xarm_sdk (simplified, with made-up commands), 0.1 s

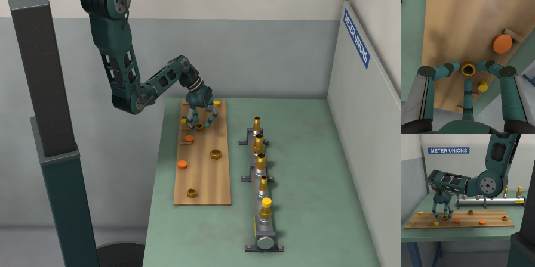R 399 154 858, 0 0 -100, -88 48 0, 41, tips 0 -29 153, 25 14 152, -25 14 153. Base. Camera -158 -1288 1960, 29 75 -60, 93 -36 0
arm.set_servo_cartesian([398.7, 153.8, 858.1, 179.9, 0.1, -118.9])
arm.set_gripper_position(234)
arm.move_thumb(0.0, -28.7, 152.6)
arm.move_index(24.9, 14.4, 152.3)
arm.move_middle(-24.6, 14.2, 152.5)
base.move(0.0, 0.0, 0.0)

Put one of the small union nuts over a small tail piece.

arm.set_servo_cartesian([398.7, 153.8, 849.0, 179.9, 0.1, -119.2])
arm.set_gripper_position(236)
arm.move_thumb(0.0, -28.6, 151.9)
arm.move_index(25.4, 14.8, 152.1)
arm.move_middle(-25.1, 14.5, 152.4)
base.move(0.2, 0.0, 0.0)
